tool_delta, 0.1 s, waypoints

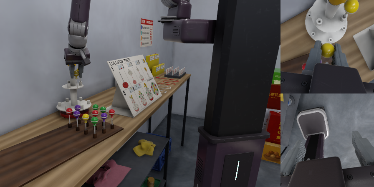R 501 78 1237, 0 100 0, 98 0 22, 94. L -279 183 902, -22 87 44, 89 0 45, 25. Base. Camera 401, 1 28 96, 100 -3 0

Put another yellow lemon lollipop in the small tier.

R500501500500500500500 L541476489481503536475 B500500500
